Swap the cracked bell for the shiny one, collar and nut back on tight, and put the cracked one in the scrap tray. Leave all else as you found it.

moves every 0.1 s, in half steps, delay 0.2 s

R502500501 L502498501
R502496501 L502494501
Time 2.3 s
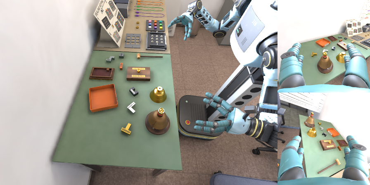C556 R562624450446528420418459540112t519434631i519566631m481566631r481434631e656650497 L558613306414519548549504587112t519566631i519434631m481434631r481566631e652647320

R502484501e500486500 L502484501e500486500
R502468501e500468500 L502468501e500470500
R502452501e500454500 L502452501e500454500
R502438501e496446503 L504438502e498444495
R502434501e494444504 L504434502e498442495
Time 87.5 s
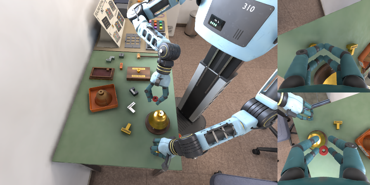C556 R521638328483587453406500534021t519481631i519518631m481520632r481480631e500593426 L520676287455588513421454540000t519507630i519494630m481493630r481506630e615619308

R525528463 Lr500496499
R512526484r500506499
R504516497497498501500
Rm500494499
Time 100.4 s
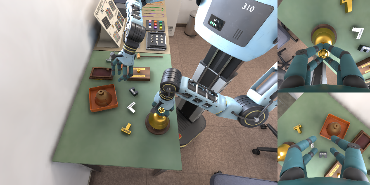C556 R475632364463588470437500578035t519474631i519525631m481525631r481475631e499579457 L527648325500600500440500580000t519506630i519492630m481493630r481508630e598611304

L502500501502644501500
L502500501502648501500e491462455
L502500501500648500500
L502500501500648500500
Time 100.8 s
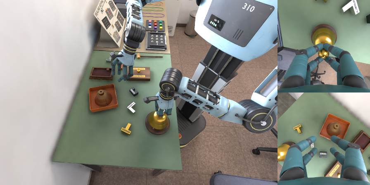C556 R475632364463588470437500578035t519474631i519525631m481525631r481475631e499579457 L527648325500600500504500600000t519506630i519492630m481493630r481507630e597606297

L502500501500648500500
L502500501501648498500
L502500501501648498500
L502500501500648500500
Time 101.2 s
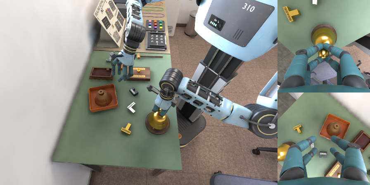C556 R475632364463588470437500578035t519474631i519525631m481525631r481475631e499579457 L527648325500600499576501564000t519505630i519492630m481493630r481508630e595600292

L502500501500650500500
L504500502500650500500
L502500501500650500500e488464479
L502500501500648500500
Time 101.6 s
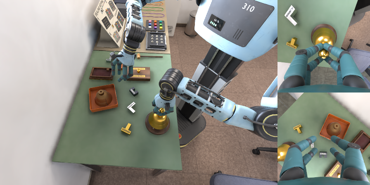C556 R475632364463588470437500578035t519474631i519525631m481525631r481475631e499579457 L527648325500600500599500487000t519506630i519492630m481494630r481508630e594595288

L502500501500648500500
L504500502500648500500
L504500502498648499500
L502500501498648499500
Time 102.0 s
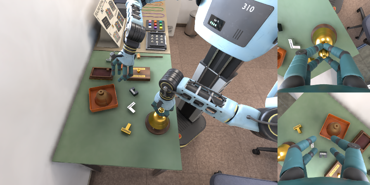C556 R475632364463588470437500578035t519474631i519525631m481525631r481475631e499579457 L527649325499600500557501418000t519506630i519492630m481494630r481508630e593590285

L502500501498650499500
L502500501500650500500
L502500501500648500500
L503500499500648500500e488470492
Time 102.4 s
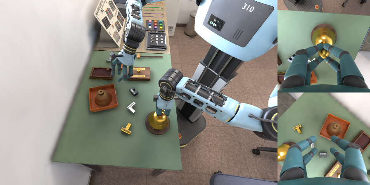C556 R475632364463588470437500578035t519474631i519525631m481525631r481475631e499579457 L527649325500600500478500403000t520506630i519493630m481495630r481508630e591586284

L503500499500648500500
L502500501500650500500
L502500501500642500500
L502500501500602500500
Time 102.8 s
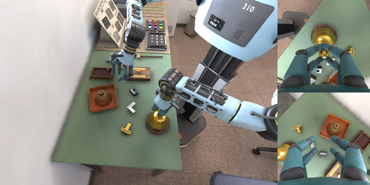C556 R475632364463588470437500578035t519474631i519525631m481525631r481475631e499579457 L527649325500600500413500451000t520505630i519492630m481495629r481508630e589581282

L502500501500558500500
hold
hold
hold
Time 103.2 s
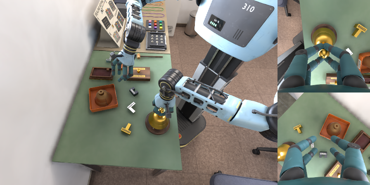C556 R475632364463588470437500578035t519474631i519525631m481525631r481475631e499579457 L527649325500600500400500503000t520505630i519492630m481495629r481507630e589580282

hold
L502500501502498501500t499496498i500510496m500508497r500490496
L502500501502496501500t499502499i500503498m500500499r500498498
L502500501500494500500t499509501i500494500m500492501r500506500
L502500501500490500500t499511501i500491500m500489501r500509500
